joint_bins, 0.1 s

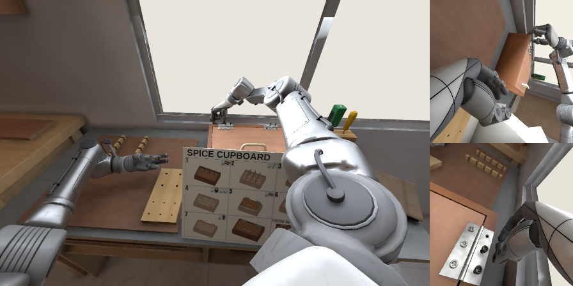R joints 72 68 -121 36 3 63 91, 689 -582 81, -8 9 -99, 77 64 0, 0, tips 18 41 122, 20 60 124, 7 48 70, -11 45 62. L joints 66 -1 -28 32 114 -87 49, 607 -210 134, -76 -56 33, -21 69 69, 24, tips 15 -30 134, 26 -70 135, 6 -70 136, -11 -44 71. Torso joints 681. Base. Head -41 39. Camera 122 -60 590, 58 -51 -63, -66 -75 0

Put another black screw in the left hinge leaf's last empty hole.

134 131 127 131 123 131 131 1 128 128 128 128 128 128 128 128 128 128 128 128 128 128 128 128 128 128 128 59 128 128 128 128 128 128 128 128 128 128 128 128 128 128 128 128 128 128
